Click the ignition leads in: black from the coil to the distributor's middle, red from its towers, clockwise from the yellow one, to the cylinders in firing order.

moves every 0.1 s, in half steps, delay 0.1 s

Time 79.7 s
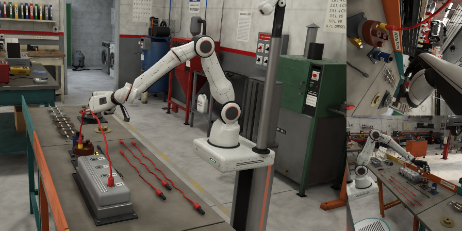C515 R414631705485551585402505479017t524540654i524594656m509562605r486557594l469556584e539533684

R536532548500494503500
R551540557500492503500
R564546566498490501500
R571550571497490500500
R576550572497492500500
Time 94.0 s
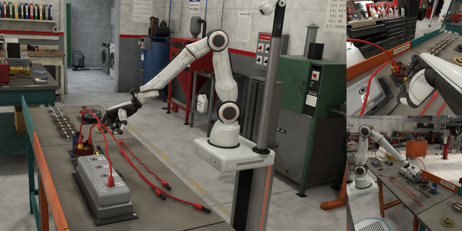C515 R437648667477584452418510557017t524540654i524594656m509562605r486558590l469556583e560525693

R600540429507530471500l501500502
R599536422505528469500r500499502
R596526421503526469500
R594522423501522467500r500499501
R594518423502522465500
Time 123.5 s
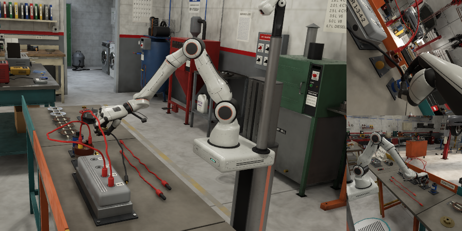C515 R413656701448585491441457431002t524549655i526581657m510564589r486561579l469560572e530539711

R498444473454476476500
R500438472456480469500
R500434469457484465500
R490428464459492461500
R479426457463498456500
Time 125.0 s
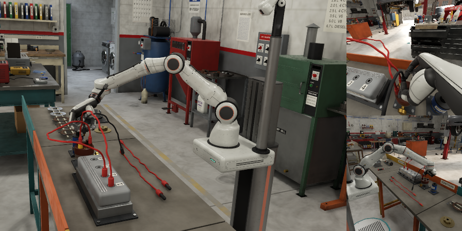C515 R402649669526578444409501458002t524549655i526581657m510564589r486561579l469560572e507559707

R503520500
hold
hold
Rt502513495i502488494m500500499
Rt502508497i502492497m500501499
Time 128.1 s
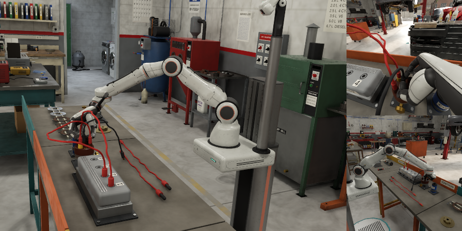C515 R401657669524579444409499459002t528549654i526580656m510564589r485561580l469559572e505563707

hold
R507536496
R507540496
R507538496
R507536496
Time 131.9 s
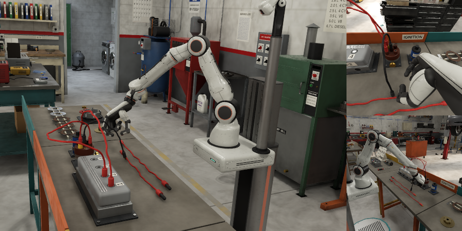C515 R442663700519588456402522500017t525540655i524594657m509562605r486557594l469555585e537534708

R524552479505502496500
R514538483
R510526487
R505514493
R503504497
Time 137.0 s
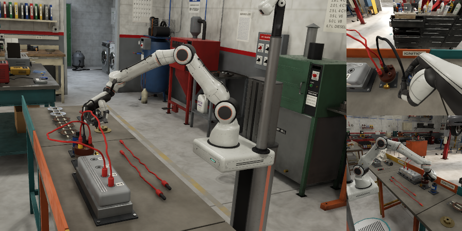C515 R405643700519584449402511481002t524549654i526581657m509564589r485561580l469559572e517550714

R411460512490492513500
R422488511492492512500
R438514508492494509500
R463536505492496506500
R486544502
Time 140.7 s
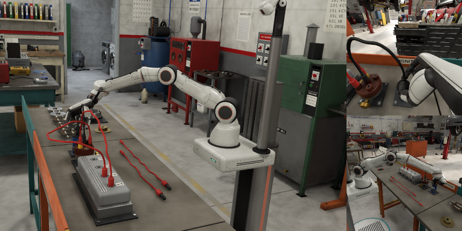C515 R385656703515583445404500473003t526548654i526580656m509564589r485561580l469559572e500576720

R503500500
R503494500500500500500
R501492502
hold
hold
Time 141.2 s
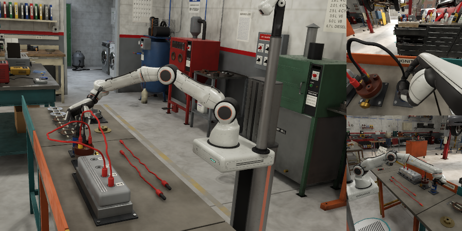C515 R385656703515582445404500474003t526548654i526580657m509564589r485561580l469559572e501576720

R501496502t501515493i503486492
R501498502t500499500i500499500
Ri500501500
R501494502t500498500i500502500
R501476504t500499500i500502500
R500452513501500502500t500498500i500503500
R500432528509502511500t499492500i498510500m500498506r500497504l501498503
R505432543515504521500i499510500m500497510r501496505l501496505
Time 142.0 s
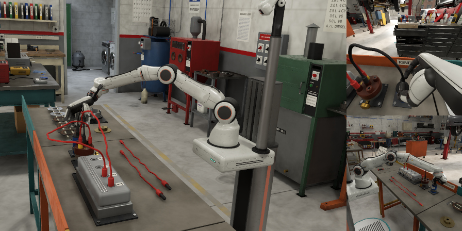C515 R384649705513583446403498474008t526545655i526584657m509564589r485561580l469559573e503572721

R517454554526504531500t499496500m500497511r500498509l500499506
R531484558533504535500m500500509r500499506l501499504
R541504552537502534500m500501506
R549516542537500531500t500501500m500501504r500500503l501500502
R553522531535500526500r500500503l501500502
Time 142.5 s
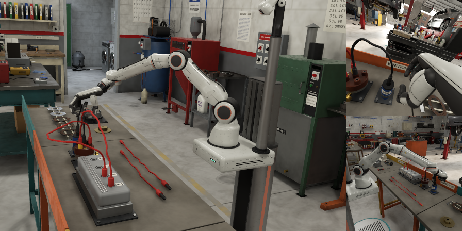C515 R389643721485594470407476473017t524539655i525593657m509562604r486557589l469556579e518550718

R557528527537500521500r500500503l500500502
R559526523535500517500r500500503l500500502
R561528522534498516500l500500503
R559526523534498513500
R559524523535500510500
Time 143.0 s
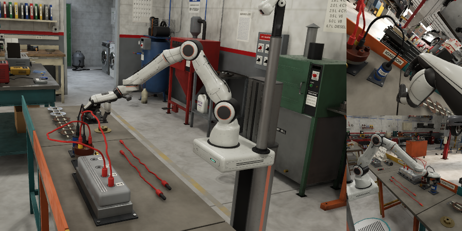C515 R402651730465594500412467465016t524540655i525593657m509562605r486557593l469556583e531539714

R556520523532502507500
R556520526534502506500
R555520524537500503500
R553520523535500502500
R551518520537500500500
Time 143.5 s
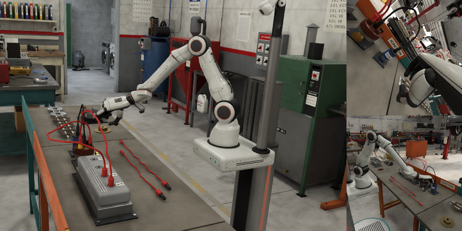C515 R417656739459586530414473457016t524540655i525593657m509562605r486557594l469556584e539534711

R547520518537502500500
R543522516538502499500
R540524519540502498500
R538528520540504495500
R539538525540506492500
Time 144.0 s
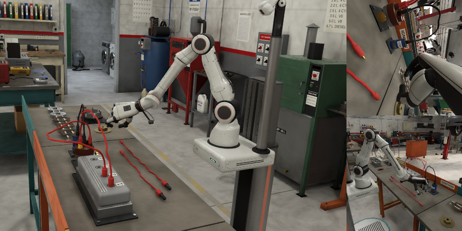C515 R429662747459571558413489452016t524540655i525593657m509562605r486557594l469556584e540533708

R536544527538506492500
R525548523526504494500
R510548518513504497500
R499538511504502499500
R498526504
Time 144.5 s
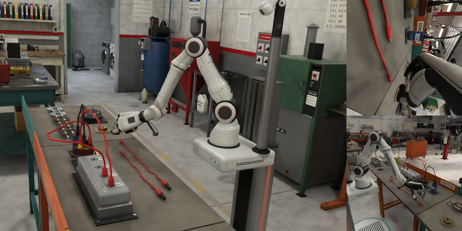C515 R436674754466557574411505455016t524540655i525593657m509562605r486557594l469556584e530539710

R500510500
R500502500
R500498500
hold
R502500499t499498500i499502499
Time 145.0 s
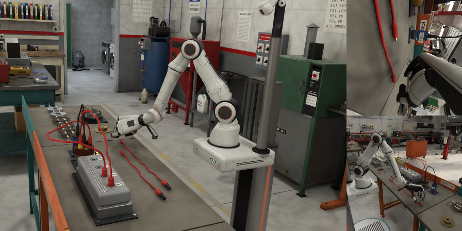C515 R436676754466557574411505455016t524540655i525593657m509562605r486557594l469556584e529540711

R501508502
R498514504500502500500t500499500
R498518504
R497522503
R498528504
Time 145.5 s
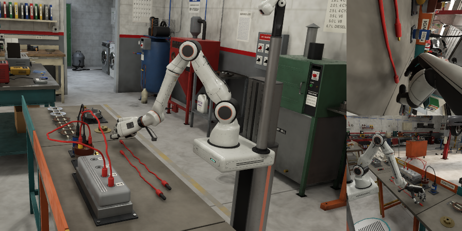C515 R435680755467557575410505456019t524539655i524595656m509562605r486557594l469556584e525543712

R500532506
R500526506
R501518504
R501508502
hold
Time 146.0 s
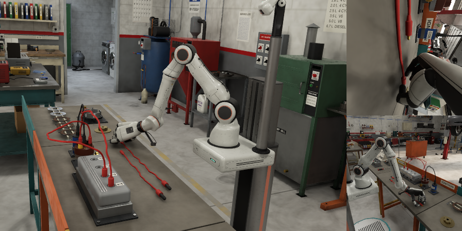C515 R435687757466557575410505456019t524539655i524595656m509562605r486557594l469556584e520547714

hold
R502500499502500499500t500505500i500497501
Rt500506500i500496501
R503502500i500495500
Ri501494500
Ri501494500
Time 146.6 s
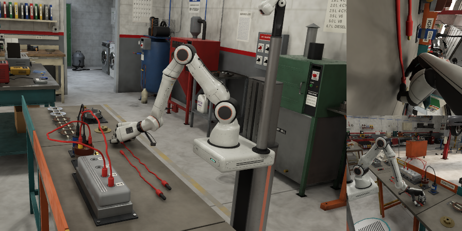C515 R435687756466557575410505456011t524544655i524592657m509562605r486557594l469556584e520547714

R503502500t500501500i501495500
Rt500502500i501494500
Rt500503500i501494500
Rt500504500i501494500
Ri501494500
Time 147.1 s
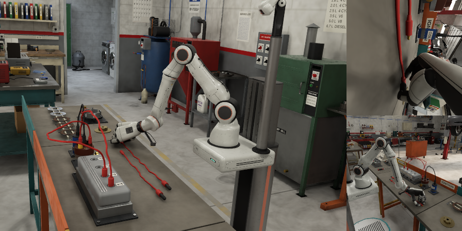C515 R434686757466557575410505456005t524547655i525585657m509562605r486557594l469556584e520547714

Rt500498500i500494500
Rt500499499i500499499
Rt501506497i501495496m500500498r500500498l501500499
Rt501512495i502490494m500500495r500500496l501501496
Rt502515494i503486493r500500496
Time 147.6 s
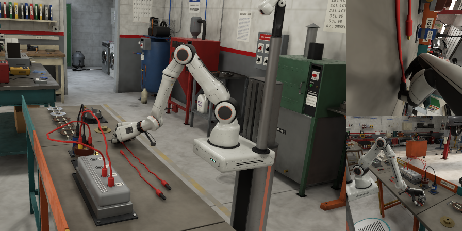C515 R434687757467557575410505456002t524548654i526581656m509562604r486557593l470556584e520547714

Rt502513494m500500495r500500496l501501496
Rt502514494i503486493m500500496r500500496l501501497
Rm500500496r500501496l501501497
Rm500500496r500501496l500501497
Rm500500496r500501496l500501497
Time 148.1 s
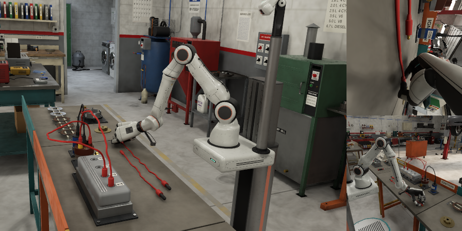C515 R434686757467557575410505456001t524549654i527581656m509562596r486558586l470558577e520547714

R504500499m500500496r500501496l500501497
R506480495m500501496r500501496l500501497
R504456489496500501500
R492428475483496504500t502512494i501487493m500502498r499502498l500500498
R485418463471490506500t501508497i500491496m500501498r499502498
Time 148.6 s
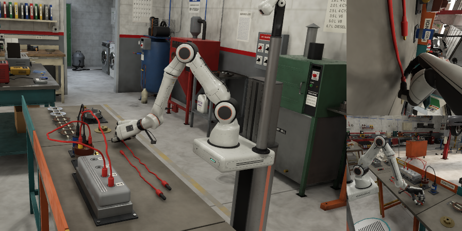C515 R435680755466559573411504455001t524549654i527581657m509563590r486559581l469559573e527541712

R486424459464490504500t501506498i500493497l500500499
R492440460463492500500t501508497i501491496r500501499
R491444458465492498500t502510496i502490495
R489446457465494498500t502511495i502489494
R485444455466494497500t502514494i502487493
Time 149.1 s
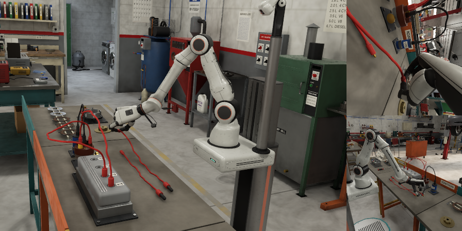C515 R431663742460578548415487450002t524549655i526581657m509564589r486561579l469559572e543532708

R481442450468494496500t502514493i503486492
R478442446468496496500t502515493i503485492
R475440443468496496500
R475442443469496495500
R476440447472496492500
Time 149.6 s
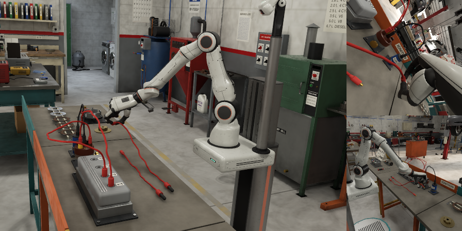C515 R425649726462590522416476452002t524549655i526580657m509564589r486561579l469559572e549529705

R476438447474494491500
R476430444473494489500
R478428443471496488500
R474420441471496485500
R470414434473494484500
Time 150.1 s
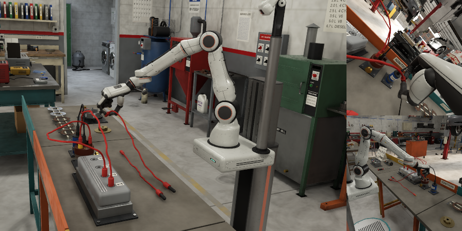C515 R419631709471596498415474454002t524549655i526580657m509564589r486561579l469559572e550528703

R466410429475494482500
R462410427475494482500
R452418425476496481500
R443428423477496483500
R425452424480498483500
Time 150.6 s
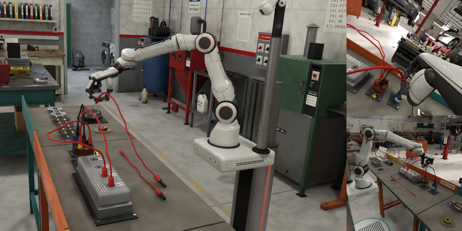C515 R409608689490597476413480455002t524549655i526580657m509564589r486561579l469559572e539533703

R411478426483500483500
R409512430483500483500
R416536438483500486500
R434558453483498486500
R456574467484496484500
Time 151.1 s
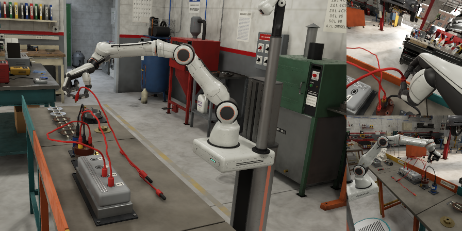C515 R387609670507593464411489455002t524549655i526580657m509564589r486561579l469559572e511554702

R473588481483494483500
R499600498479488478500
R521608516478484477500
R533598527482484481500
R536580527485488489500
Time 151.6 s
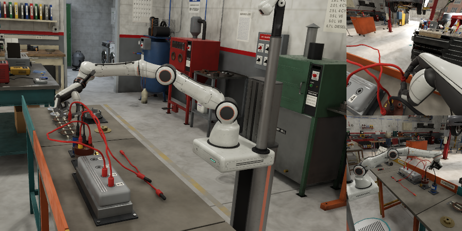C515 R387635668529583453416499446002t524549655i526580657m509564589r486561579l469559572e496579707

R532566520489494493500
R526554512495496497500
R516540507
R512528505
R510514502t501511495i502489494
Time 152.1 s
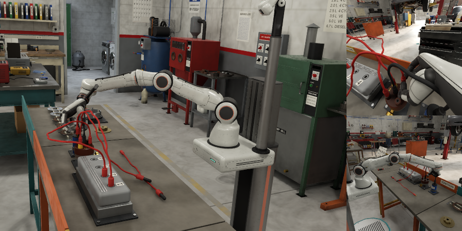C515 R393650672535579449418500442002t524549655i526581657m509564589r486561579l469559572e495582710

Rt501507497i501492496
hold
hold
hold
hold
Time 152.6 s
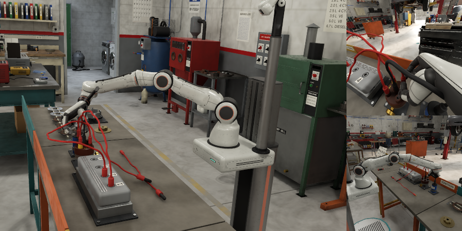C515 R394652672536579450418500442002t524549655i526581657m509564589r486561579l469559572e495581710

R503496497
hold
hold
hold
R503500497
R505504496
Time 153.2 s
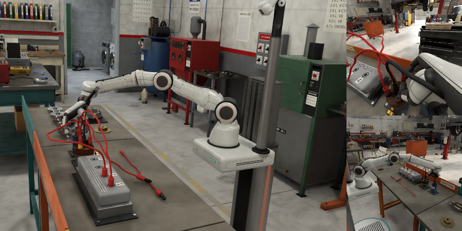C515 R394651672536579450418500442002t524549655i526581657m509564589r486561579l469559572e495581709

R506506498
R504508499
R503510500
R503512500
R502512499499500498500
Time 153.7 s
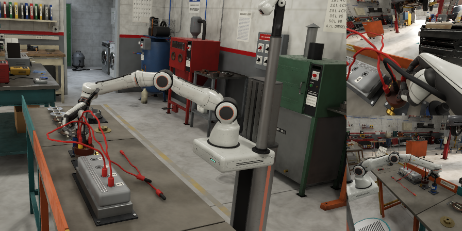C515 R394654672535579450418500442002t524549655i526581657m509564589r486561579l469559572e495582709

R502514499497500497500
R503514500t501509497i502491496
R504510499t501511496i502490496
Rt501513495i502489495
Rt501514494i502487493
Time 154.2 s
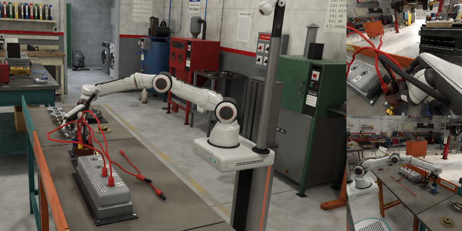C515 R394656672536578449418500442002t525549655i526580657m509564589r486561579l469559572e494584710

Rt501518492i503483491m500500501r500500501l501500501
R504510499t503527486i505475485
R504516499t504529484i506473482
R504522499t504530484r499500499
R505526496
R506530498
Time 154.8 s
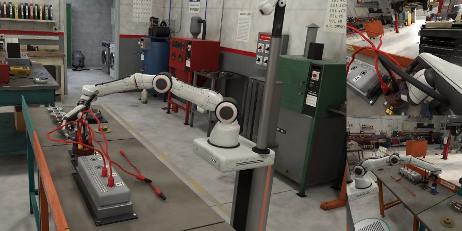C515 R393657672536578449418500442002t526549655i526580657m509564589r486561580l469559573e494585710

R506532498
R506528498
R506532498
R506534498
hold
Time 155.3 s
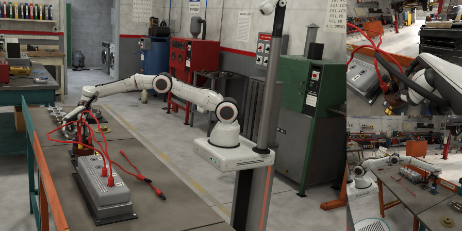C515 R393658672535578449418499442002t527548654i526580656m509564589r485561580l469559573e494586710

hold
R502502499499500498500
R503502497
R503498497
R503492497500500500500
hold
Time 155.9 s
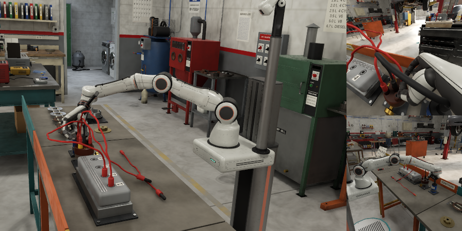C515 R394658672536578449418500442002t526549655i526580657m509564589r485561580l469559573e494585710

hold
Rt502523488i504479487
R502496499t501508496i502492496
R502498499500500500500t500499500i499500500
R502494499t500498500i499501500
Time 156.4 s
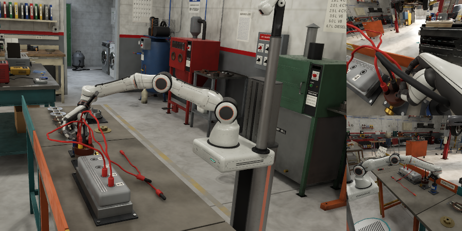C515 R394657672536578449418500442002t525549655i527580657m509564589r485561580l469559573e494585710

R500476503t500498500i499502500
R494452505500502503500t501498500i500503500
R480428501500508506500t500495499i499507499m500499502r500499502l500499502
R467416492499516508500t500490499i499511499m500499508r500498506l500500504
R452410475502526514500t499494499m500499508r500498505l501497507
